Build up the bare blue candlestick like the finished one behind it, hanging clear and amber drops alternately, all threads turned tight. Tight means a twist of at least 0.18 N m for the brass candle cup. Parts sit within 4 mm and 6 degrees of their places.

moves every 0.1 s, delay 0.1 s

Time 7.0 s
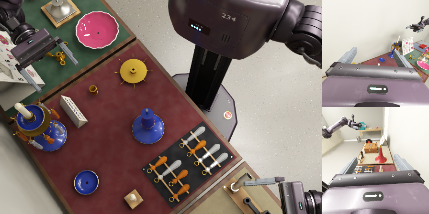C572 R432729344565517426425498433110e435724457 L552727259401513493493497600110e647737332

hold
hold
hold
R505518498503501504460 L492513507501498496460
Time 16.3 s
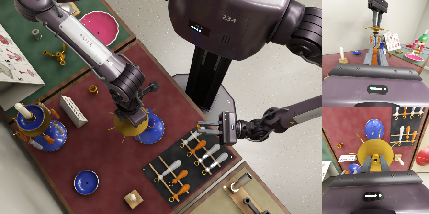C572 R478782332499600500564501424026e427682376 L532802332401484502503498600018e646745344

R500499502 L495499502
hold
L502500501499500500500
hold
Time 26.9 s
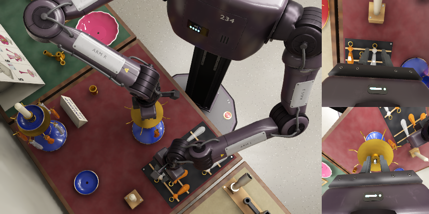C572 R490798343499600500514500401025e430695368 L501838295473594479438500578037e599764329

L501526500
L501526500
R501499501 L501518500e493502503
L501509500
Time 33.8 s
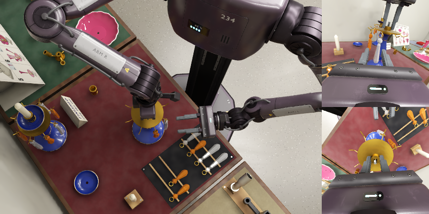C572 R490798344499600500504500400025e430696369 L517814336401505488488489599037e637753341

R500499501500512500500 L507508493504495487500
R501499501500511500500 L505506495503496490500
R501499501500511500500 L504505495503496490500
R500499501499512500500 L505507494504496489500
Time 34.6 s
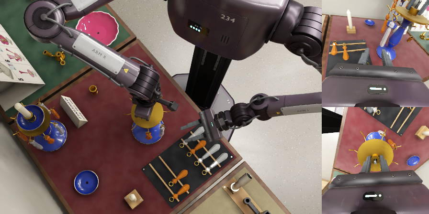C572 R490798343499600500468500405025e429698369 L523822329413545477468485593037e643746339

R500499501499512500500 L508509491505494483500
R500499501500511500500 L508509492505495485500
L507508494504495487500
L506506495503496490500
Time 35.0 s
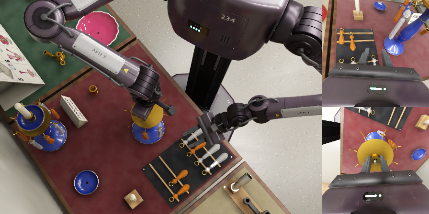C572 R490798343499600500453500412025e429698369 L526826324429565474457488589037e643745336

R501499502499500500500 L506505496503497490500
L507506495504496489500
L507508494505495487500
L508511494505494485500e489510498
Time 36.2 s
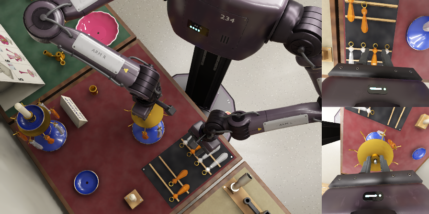C572 R490798344499600500453499412025e429698369 L533838320473594479438500578037e631754335

hold
hold
hold
L500514501
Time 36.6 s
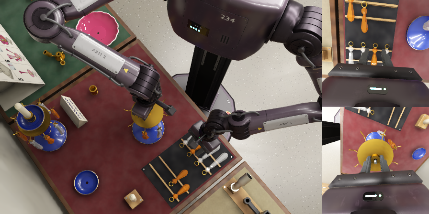C572 R490798344499600500453499412025e429698369 L533838320473594479438500578037e632754335

L500528501500499500500
L500527501
L501520501
L501511501
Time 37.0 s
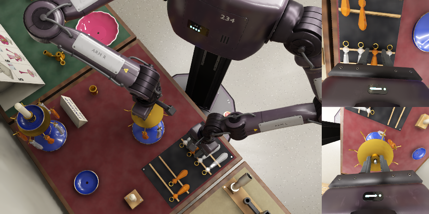C572 R490798344499600500453499412025e429698369 L533848320473594479437500578037e629756335

hold
hold
L500501501500500500464
hold
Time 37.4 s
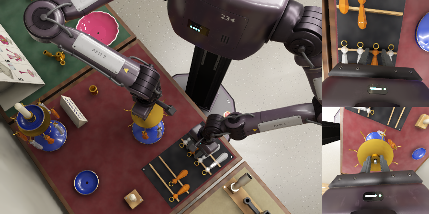C572 R490798344499600500453499412025e429698369 L533849320473594479437500578037e628757335

hold
hold
hold
hold
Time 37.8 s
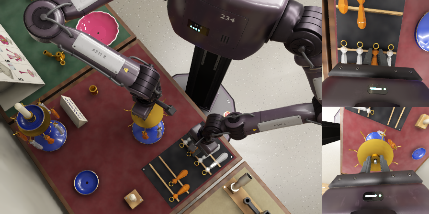C572 R490798344499600500453499412025e429698369 L533849320473594479437500578018e628757335

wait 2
L500484501499501502500
L499468502498501504500
L497464505497503508500
L495468509495505513500
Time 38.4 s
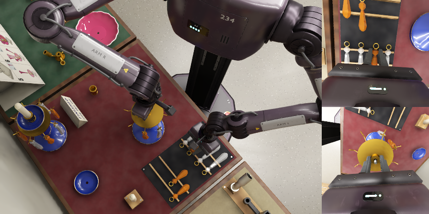C572 R490798344499600500453500412025e429698369 L533843320470593478438499578018e631754334

L494474510494505515500
L494480509494505515500
L495486507494504513500
L497489506495503510500
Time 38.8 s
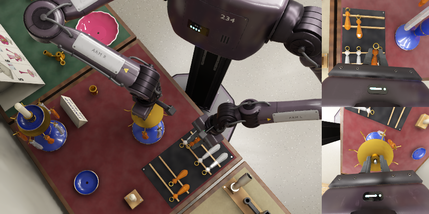C572 R490798344499600500453499412025e429698369 L530831323450583474445493583018e639747333

L497490507496504510500
L496489508496504511500
L495488509495505513500
L495486510494505515500
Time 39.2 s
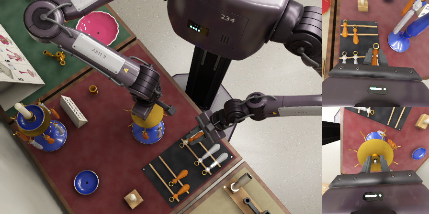C572 R490798344499600500453499412025e429698369 L528827326436572472451491587018e642745335

L495484511493505516500
L495483511493505516500
L495484511493506516500
L496484510493506516500
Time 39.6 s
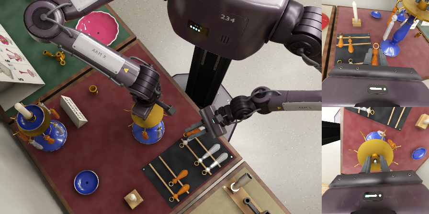C572 R490798344499600500453499412025e429698369 L526820330420552471460489591018e645744337

L496483511494505516500
L496483512494505516500
L496483512494506516500
L496483511493506516500
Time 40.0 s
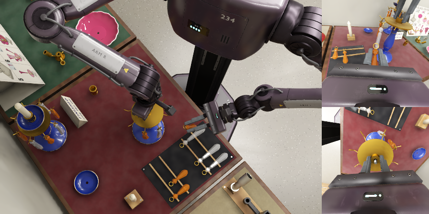C572 R490798344499600500453499412025e429698369 L524813335407528475471490595018e645744339

L495483511493506516500
L494484511494506515500
L490486510494505515500
L486487508494505516500
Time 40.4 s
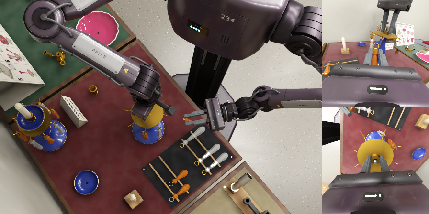C572 R490798344499600500453499412025e429698369 L522806339402503482482494598018e642748340

L482490504494505514500
L481495501495504510500
L488498501498502506500
L496499501
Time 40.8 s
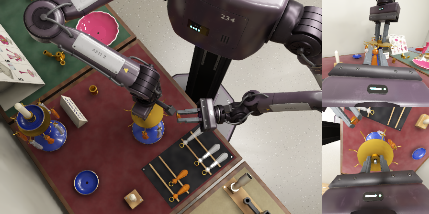C572 R490798344499600500453499412025e429698369 L514802341402482489489500599018e635755342

hold
hold
L494502501499500502500
L488505502499500504500
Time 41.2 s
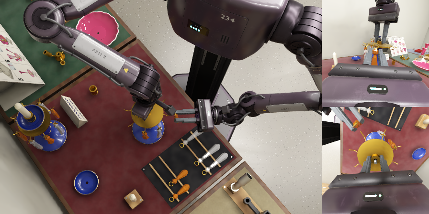C572 R490798344499600500453499412025e429698369 L513802341403480490490499599018e633756342

L487506503499500505500
L488507503499500505500
L491507502499500504500
L494507502500500503519
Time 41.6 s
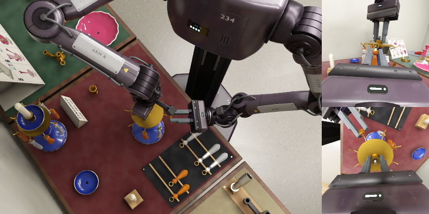C572 R490798344499600500453499412025e429698369 L508804341404473490490500599018e626762345

L497504501500500502500
L500501501
hold
hold
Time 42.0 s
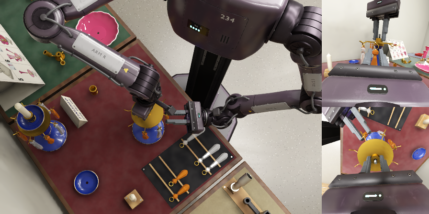C572 R490798344499600500453499412025e429698369 L506806341405470490490500599027e623764347

hold
hold
hold
hold
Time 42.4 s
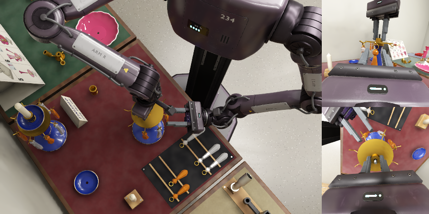C572 R490798344499600500453499412025e429698369 L506806341405470490490500599037e623764347

hold
hold
hold
L507503501502498495500
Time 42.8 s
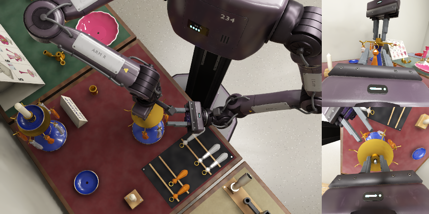C572 R490798344499600500453499412025e429698369 L506806341405470490490500599037e623764347

L513507501504497490500
L516509501505496487500
R501499501500501500500 L517510500506495485500
R500499501500506500500 L515510498507495484500
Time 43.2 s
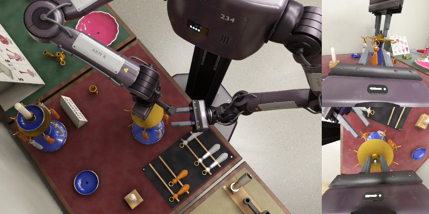C572 R490798344499600500453499412025e429698369 L510809341403483485486497599037e629760346

R500499501500511500500 L513510497507495484500
R500499501500513500500 L510511496506495484500
R501499501499513500500 L508511495506495485500
R501499501499513500500 L505508495505496487500
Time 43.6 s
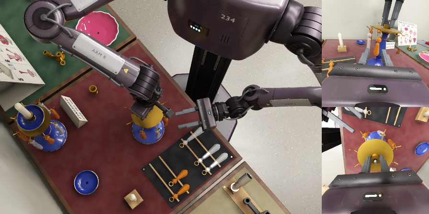C572 R490798344499600500441500419025e429699370 L516814340403509477477491597037e637754344

R500499501500512499500 L504507497504497490500
R500499501500512499500 L503506496503497491500
R501499501499513500500 L503506496504497490500
R501499501499513500500 L502508495505496488500
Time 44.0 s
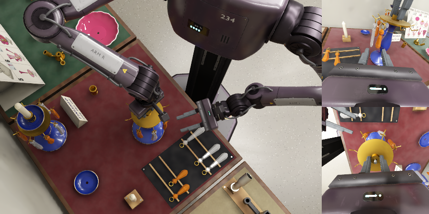C572 R490798343500600500427500432025e428700371 L518818338408527473469489595037e640751343

R501499501500513500500 L503510493506495485500
R500499501500513500500 L505510492506495484500
R501499501500512500500 L506510493506495484500
R501499501499512500500 L505511494506495485500
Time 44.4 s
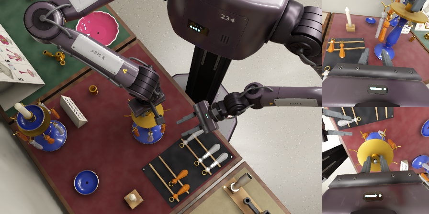C572 R490798343500600500414500448025e428701371 L520822334418548471461489591037e640750341

R501499501499513500500e501494498 L504509494506495486500
R501499502500513500500e502488495 L504507495505496488500
R501499502500512500500 L504505497504497490500
R501499501500507500500 L505506497503497490500
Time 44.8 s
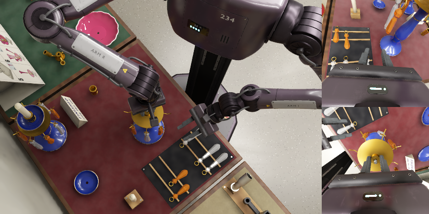C572 R490798343500600500406500466025e429699370 L521826331432567470452490587037e639751340

L505507497504497489500
L504509497506496487500
L504512496506496485500
L506514497506495484500
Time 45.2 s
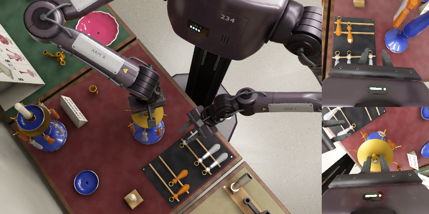C572 R490798343500600500404500472025e429699370 L523830330446579472446493584037e636752338

L506514498506495484500
L505513500506496486500
L504512501505497489500
L503507502502498494500
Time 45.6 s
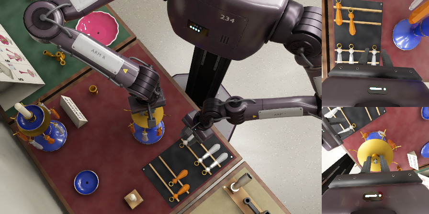C572 R490798343500600500404500472025e429699370 L525836328468592477439499580037e629758339

hold
hold
hold
L500515502500499500500
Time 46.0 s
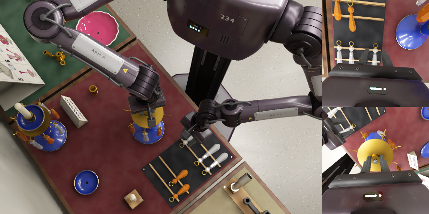C572 R490798343500600500404500472025e429699370 L526838328473594478438501578037e627760341

L501529502e492505503
L502528501e492505504
L502521501e494504501
L501511501500500501500
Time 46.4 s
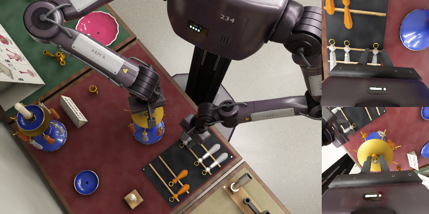C572 R490798343500600500404500472025e429699370 L526847329474594478437500578037e625761341

L501503501
hold
L501502500500500500464
hold
